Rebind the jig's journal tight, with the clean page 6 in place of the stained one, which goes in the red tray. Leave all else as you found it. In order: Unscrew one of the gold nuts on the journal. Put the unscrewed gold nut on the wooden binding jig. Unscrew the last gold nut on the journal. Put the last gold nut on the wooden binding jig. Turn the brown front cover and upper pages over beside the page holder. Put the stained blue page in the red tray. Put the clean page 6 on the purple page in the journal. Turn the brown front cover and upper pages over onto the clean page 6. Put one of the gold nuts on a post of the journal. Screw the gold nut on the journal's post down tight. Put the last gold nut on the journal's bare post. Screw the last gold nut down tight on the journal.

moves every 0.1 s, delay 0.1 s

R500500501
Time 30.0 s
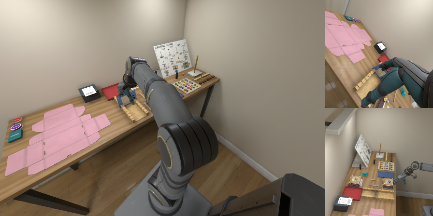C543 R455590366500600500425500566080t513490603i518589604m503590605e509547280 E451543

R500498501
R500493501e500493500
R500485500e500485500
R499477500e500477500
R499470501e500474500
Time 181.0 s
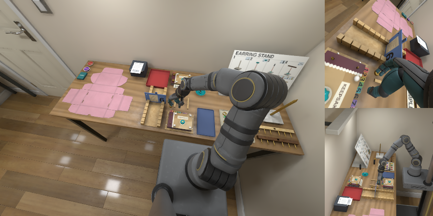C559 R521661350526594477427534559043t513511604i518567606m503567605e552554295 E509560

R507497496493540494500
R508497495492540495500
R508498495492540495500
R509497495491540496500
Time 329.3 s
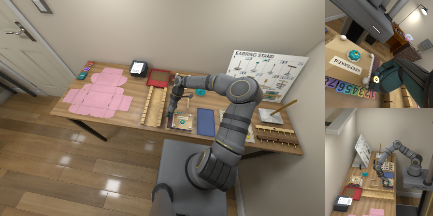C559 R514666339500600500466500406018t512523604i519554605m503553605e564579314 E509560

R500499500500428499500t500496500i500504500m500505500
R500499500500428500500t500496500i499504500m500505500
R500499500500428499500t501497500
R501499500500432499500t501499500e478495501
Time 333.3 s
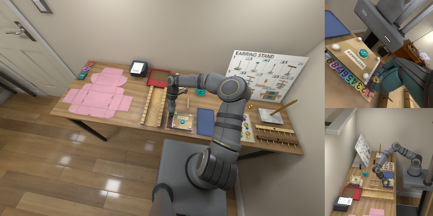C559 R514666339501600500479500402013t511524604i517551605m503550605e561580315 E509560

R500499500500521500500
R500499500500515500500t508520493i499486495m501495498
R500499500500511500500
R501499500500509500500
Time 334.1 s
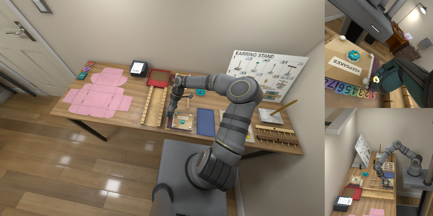C559 R514666339501600500449500414013t511524604i517551605m504550605e566578312 E509560

hold
hold
R500499500500497500500t504511497i500492497m500497499
R500499500500492501500t500501500i500499500m500499500
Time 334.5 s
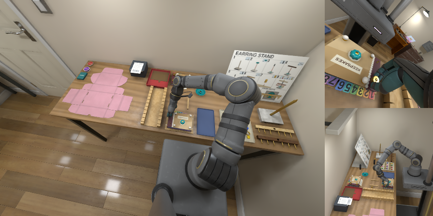C559 R514666339501600500451500413013t512524604i517551606m504550605e566578312 E509560

R500499500500474501500t500499500i500501500m500501500
R501499500500456501500t500499500i499502500m500502500
R501499500500442500500t500499500i500502500m500503500
R500499500500437500500t500498500i500502500m500503500
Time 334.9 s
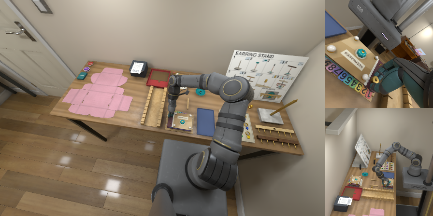C559 R514666339500600500483500401018t512522604i517553606m504552605e562580315 E509560

R500499500501436500500t500495500i500507500m500507500
R500499500501440500500i500506500
R501499500500457500500t501498500
R501499500500478499500t501501500
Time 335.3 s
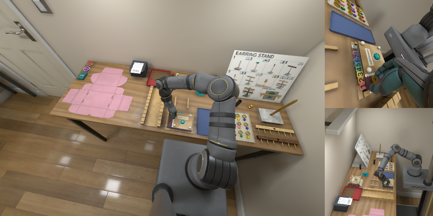C559 R514666339499600500558500418028t512518604i517559606m504558605e551581318 E509560

Ri501500499
hold
hold
Rt500503500i500498500m500497500
Rt500505500i500496500m500495500
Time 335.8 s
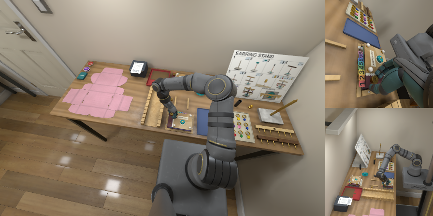C559 R514666339500600500562500422027t513519604i518559605m504559605e550580318 E509560

Rt500505500
Rt500505500i500496500m500495500
Rt500499500i500496500m500495500
Rt500499500m500495500
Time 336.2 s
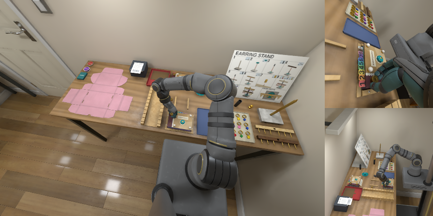C559 R514666339500600500562500422017t513523605i518554605m504552605e550580318 E509560

R501500500i499500500m500495500
Ri500501500m500497500
Rt501508498i500496499m500498499
Rt501513497i500492498m500497498
R500500500500501500500t501510497i500494498
R501500500500506500500t501511497i499494498m500496498
R501499500500513500500t501512497i499493498
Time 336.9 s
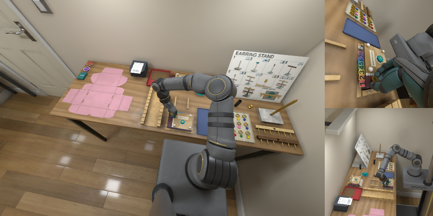C559 R514666339500600500562500421014t513525604i518553605m504550605e550580318 E509560

R501499500500518500500t501513496i499492498
R501499500500520500500m500496498
R501500500500520501500t503513496
R501500500500520501500m500495498
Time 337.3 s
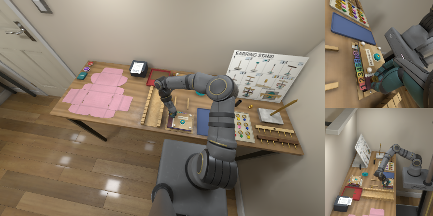C559 R514666339500600500542500409013t510525604i518552605m503550605e552581318 E509560

R501499500500520500500t505515496i500491497
R500499500500521500500t506517494i499490496m501494497
R500499500500521500500t507519494i499489496
R501499500500520500500
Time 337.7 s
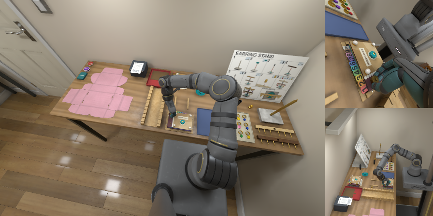C559 R514666339500600500523500403012t509525604i518552605m504549605e554581317 E509560

R501499500500516500500t508519494
R501499500500511500500
R501500500500508500500
R501499500500507500500
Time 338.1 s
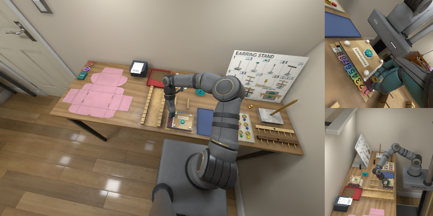C559 R514666339500600500505500400012t509526604i518552605m504549605e557581317 E509560

R501499500500507500500t510519494
R501499500500508501500
R502500500500511501500
R502500500500515500500t511518493i499488496
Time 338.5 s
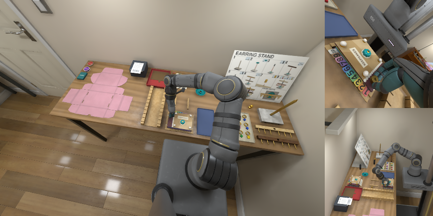C559 R514666339500600500495500400011t508526604i518552605m504549604e559580316 E509560

R502499500500512500500
Rt513518493
R501499499500503500500
R501500499500501500500
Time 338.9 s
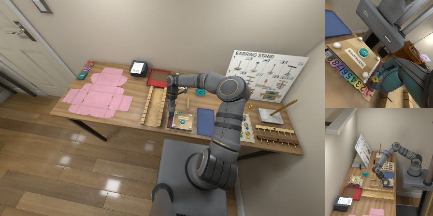C559 R514666339500600500484500401011t509526604i519552605m504549604e560580315 E509560

R501499500500500500500
hold
Rt513519493i498487495m499496499
hold
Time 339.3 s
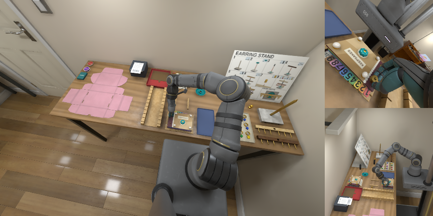C559 R514666339500600500484500401011t510526604i519552605m504548604e560580315 E509560

hold
R502500499t511517494i498488495m500497499
R503500499t505508498i499494498m500499499
Rt499500500i501500500m500501500
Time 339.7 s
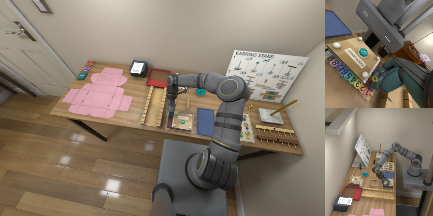C559 R514666339500600500485500401012t511526604i518552605m503548605e560580315 E509560

R503500499t500499500i501501500m500501500
Rt501499500i500502500m500502500
Rt502498500i500503500m500503500
Rt502497500i500504500m501504500
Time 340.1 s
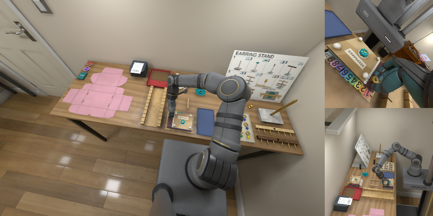C559 R514666339500600500484500401017t509523604i519554605m503550605e560580315 E509560

Rt503494500i500505500m501510500
Ri499504500m501510500
Rt502498500m500506500
R500498500t501499500i499502500m500503500
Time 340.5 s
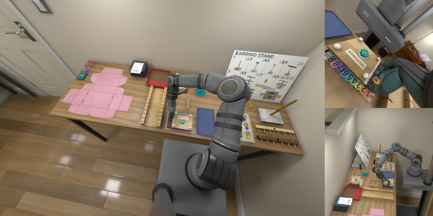C559 R514666339500600500484500401028t512518604i518559605m504559605e560580315 E509560

R500492500t500497500i500504500m500504500
R500483502t500497500i500504500
R501474512500503500500
R502469525500506500500
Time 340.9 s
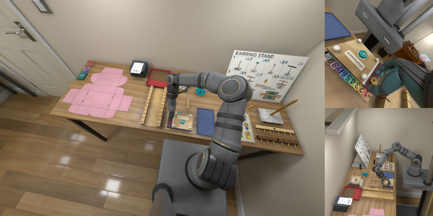C559 R514663339500600500484500401034t512516604i518563605m504564605e560579315 E509560

R503473542500510500500
R503481556500513500500
R504496564500515500500
R504510565501515500500
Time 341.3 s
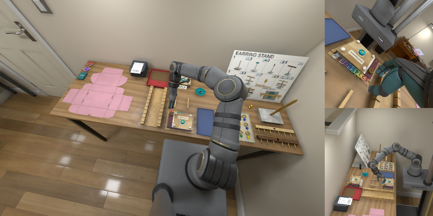C559 R515654357500600500470500404036t512515604i518564605m504564605e556583318 E509560

R504525553501512500500
R503534538501509500500
R501534521
R501528509
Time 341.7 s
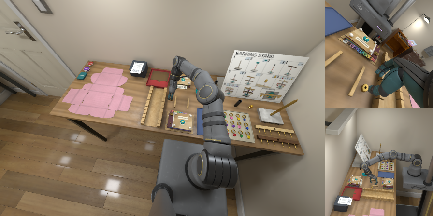C559 R516662371500600500460500409036t512515604i518564605m504564605e548597323 E509560

R501516502
R501507500
hold
hold
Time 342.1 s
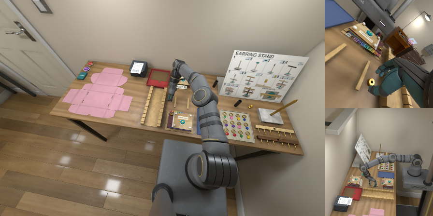C559 R516668372500600500459500409036t512515604i518564605m504564605e545604324 E509560

hold
R501501500
R500503500
R500506500
R499507500
R499507500
